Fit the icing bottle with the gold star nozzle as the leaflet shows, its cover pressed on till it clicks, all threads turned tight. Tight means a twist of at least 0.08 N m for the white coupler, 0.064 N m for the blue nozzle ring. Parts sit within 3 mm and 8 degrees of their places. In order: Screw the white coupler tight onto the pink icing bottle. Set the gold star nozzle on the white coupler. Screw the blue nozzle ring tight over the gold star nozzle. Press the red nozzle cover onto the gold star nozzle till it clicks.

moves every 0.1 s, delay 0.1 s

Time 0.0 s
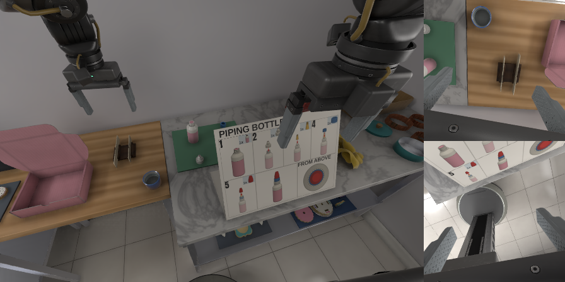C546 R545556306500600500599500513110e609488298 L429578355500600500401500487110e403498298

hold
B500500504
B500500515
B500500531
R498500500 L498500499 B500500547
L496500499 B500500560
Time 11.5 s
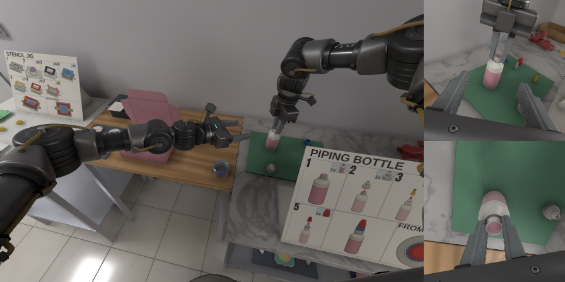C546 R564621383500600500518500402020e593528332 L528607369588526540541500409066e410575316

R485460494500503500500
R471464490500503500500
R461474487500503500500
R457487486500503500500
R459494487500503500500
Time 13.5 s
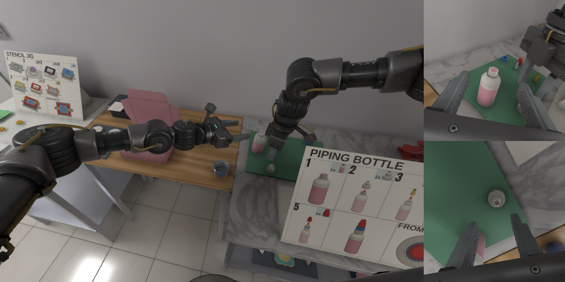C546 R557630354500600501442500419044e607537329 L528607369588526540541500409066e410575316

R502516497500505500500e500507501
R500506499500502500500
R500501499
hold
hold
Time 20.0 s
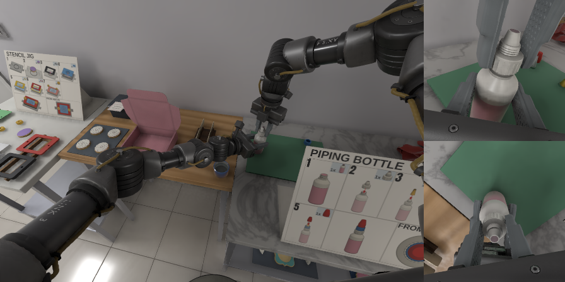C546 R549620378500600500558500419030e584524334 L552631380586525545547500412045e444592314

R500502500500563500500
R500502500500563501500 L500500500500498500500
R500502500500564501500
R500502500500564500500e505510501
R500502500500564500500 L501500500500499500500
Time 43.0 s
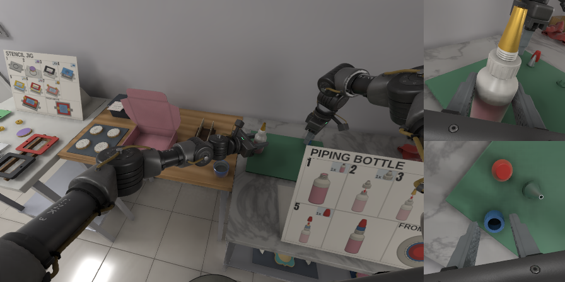C546 R606642389500600500427500432041e606550331 L553631380587526543544500410045e445591314

R500508499e500511499
R501504500
hold
hold
R499500500500500500483
hold
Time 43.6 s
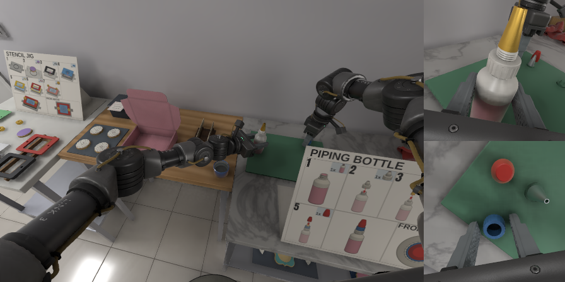C546 R606645389500600500427500432041e606553331 L553631380587526543544500410045e445591314

R500500500
hold
hold
hold
R499488500500497500500
R497475499500492500500
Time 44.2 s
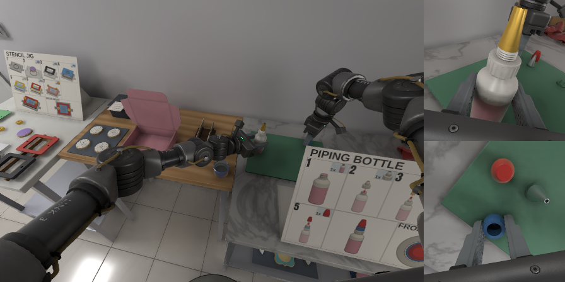C546 R606645388500600500427500432027e606553331 L553631380587526543544500410045e445591314

R489461498500481500500
R478457495500471500500
R464458494500459500500
R454463492500452500500
R449468491499448500500
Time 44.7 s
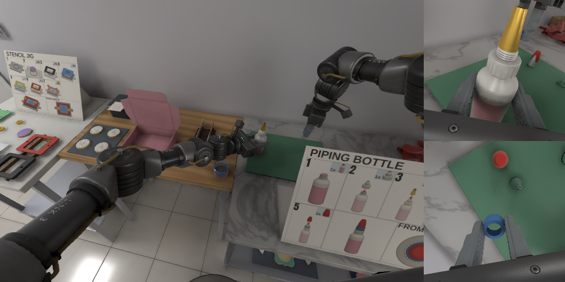C546 R594626387500600501471501404027e607537329 L553631380587525543544500410045e445591314

R448469490499447500500
R449470490499446500500
R449470490500446500500
R448470491500448500500
R447470491500451500500e469468500
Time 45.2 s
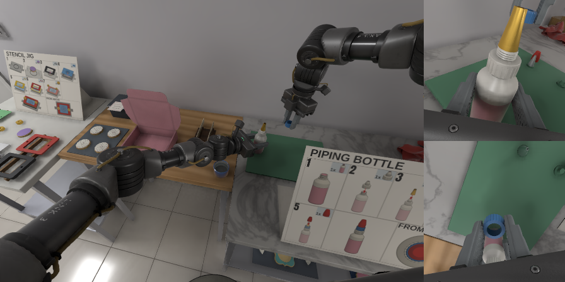C546 R569611382500600501556500417027e597523329 L553631380587525543544500410045e445591314

R449473492499457501500e461460497
R456479492499467500500e457457493
R466490493499479500500e464469494
R476500495500489500500e479487498
R488505497
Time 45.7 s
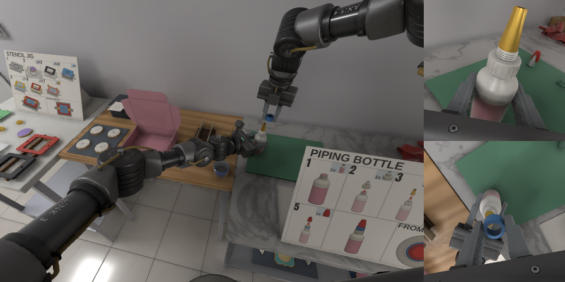C546 R550603378501600500589499454027e581508328 L553631380587525543544500410045e446592314

R496503500
R500501500
hold
hold
R500504500
R500508499
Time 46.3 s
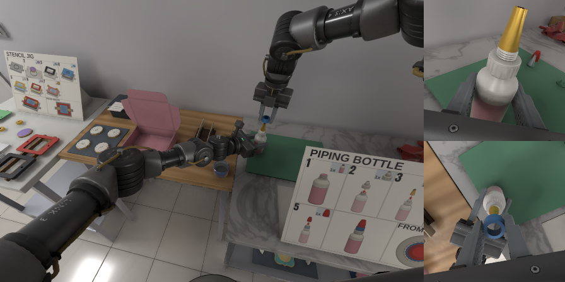C546 R549604378500600500589500454027e580509328 L553631380587526543544500410045e445591314

R499513499
R499515500
R500518501
R500519500
R500518500
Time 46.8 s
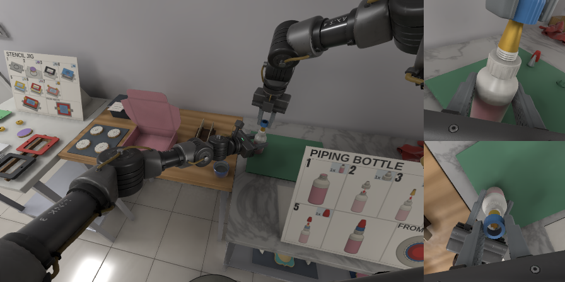C546 R549611378500600500589500454027e580513330 L553631380587526543544500410045e445591314

R500514500
R500510500
R500507500
hold
L500500500
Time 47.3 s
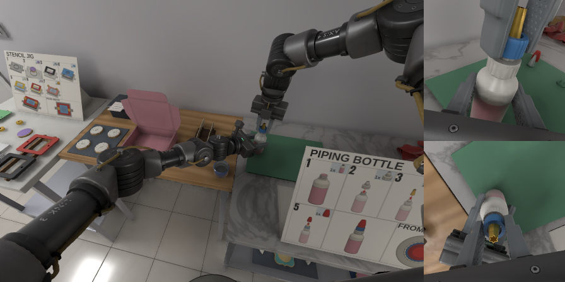C546 R549617378500600500589500454028e580516332 L553631380587526543544500410046e445592314

R500501500
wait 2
R500501500500523500500e508512503
R500501500500546500500e515521505 L500500500500499500500
R500501500500561500500
R500501500500563501500
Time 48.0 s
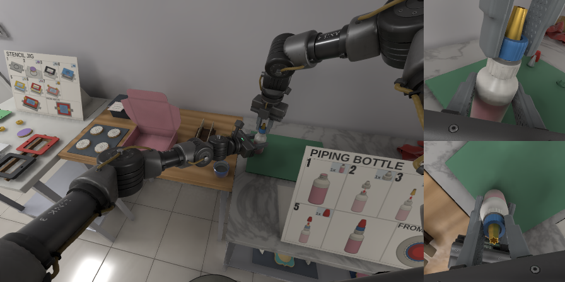C546 R548617378500600500567500426027e584521333 L553631380586525543545500411045e445592314

R500501500500563500500 L500500500500499500500
R500501500500564500500
R500501500500564500500 L500500501500498500500
R500501500501564500500
R500501500500564500500
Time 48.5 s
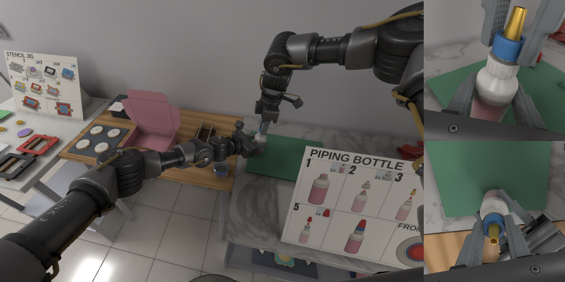C546 R549617378500600500471500404027e587528334 L553631380586525545547500412045e445592314

R500501500500564500500e501505501 L500500500500499500500
R500501500500563500500e501501500
R500501499500563500500e501501500 L500500500500498500500
R500501500500562500500e502500499
R500501500500563500500e500501500
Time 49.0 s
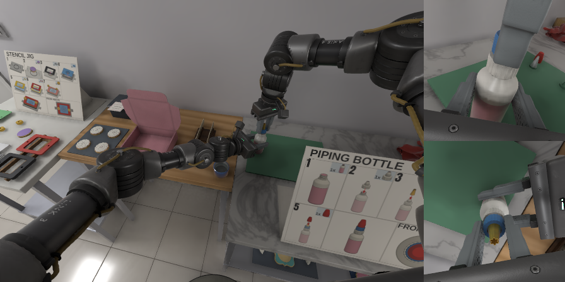C546 R549617378500600500403500478027e588530334 L552631380585525547548500413045e444592314

R500501500500562500500e499499500 L500500500500499500500
R500501500500563500500e500500500
R500501500500563500500e500500500 L500500500500499500500
R500501500500563500500e500501500 L500500500500499500500
R500501500500563500500e499499500
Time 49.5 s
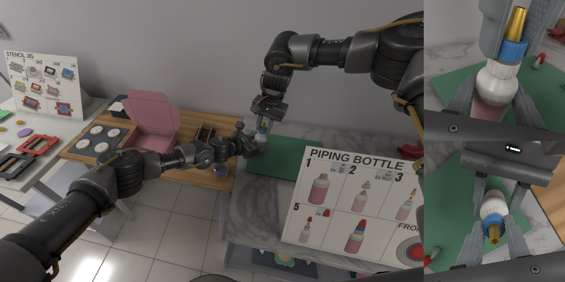C546 R549617378500600500430500572027e588529334 L552631380584526548550500413045e444592314

R500501500500564500500e500500500 L500500500500499500500
R500501500500563500500e500500500 L500500500500498500500
R500500500500562500500e500501500
R500500500500563500500e500500500
R500500500500563500500e500500500 L501500500500499500500
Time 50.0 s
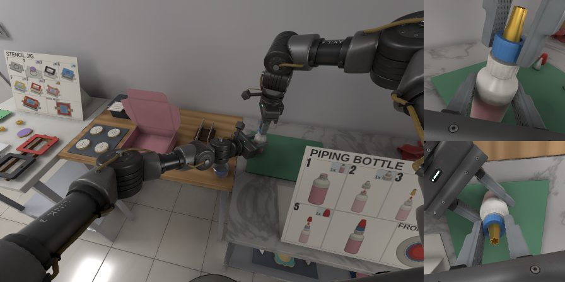C546 R549617378500600500526500597027e588529334 L552631380583526550552500414045e444593313

R500500500500563500500e500500500
R500500500500563500500e500500500 L500500500500499500500
R500500500500563500500e501502500 L500500500500499500500
R500500500500563500500e500500500
R500500500500563500500 L500500500500498500500
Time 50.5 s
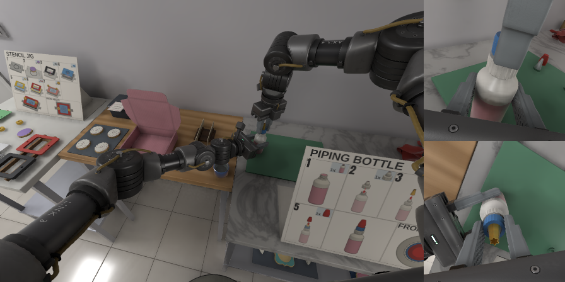C546 R549617378500600500596500527027e588530334 L552631380582526551553500415045e444593313

R500500500500559500500
R500499500500540500500
R500499500500519500500
hold
hold
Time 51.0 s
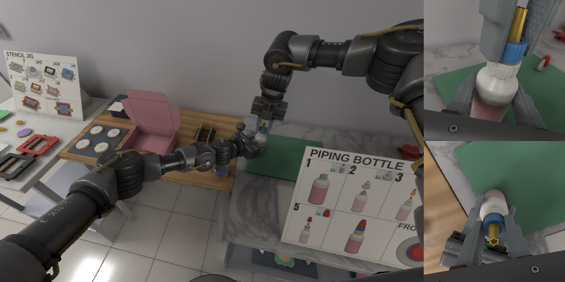C546 R549617378500600500592500462027e588532335 L552631380581526553554500416045e444593313

hold
R500499500500499500510
R500499500500500500508
hold
hold
hold
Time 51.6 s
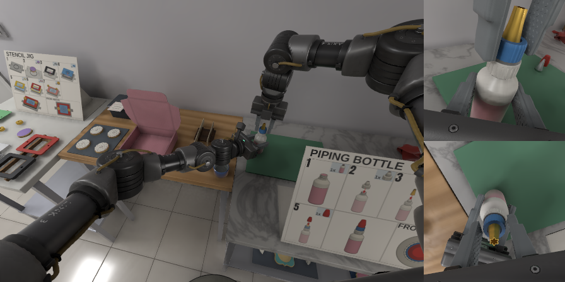C546 R549617378500600500592500461035e588532335 L552631380581526553554500416045e444593313

hold
R500501500500486500500
R500500500500463500500
R500500499500443500500
R499499500500434501500
R500500499500432500500e497487497 L500500500500501500500
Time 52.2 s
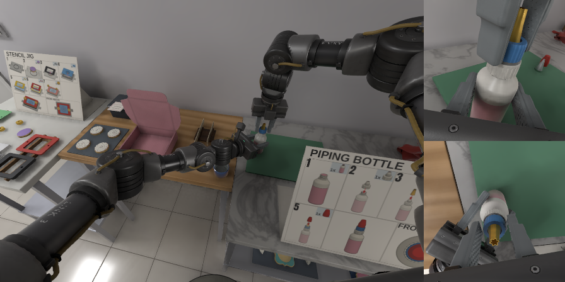C546 R549617378500600500599500511035e588530335 L552631380581526553554500416045e444593313

R500500500500433500500 L500500500500502500500
R500500500500433500500 L500500500500502500500
R500500500500432500500 L500500500500502500500
R500500500500432500500 L500500500500502500500
R500500500500432500500e501498499 L500500500500503500500
